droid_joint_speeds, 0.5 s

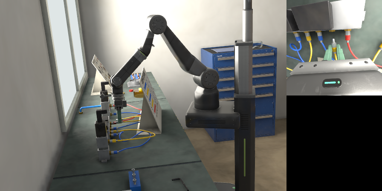R joints -34 47 84 15 46 1, 511 273 55, -4 19 -98, 37 -91 -19, 14. Torso joints 504. Base. Camera -164 1883 678, 30 -92 -27, -95 -29 -8

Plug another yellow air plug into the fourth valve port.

[-0.02, 0.07, -0.03, 0.00, -0.04, 0.01, 1.00, 0.000, 0.000, 0.000, 0.000]
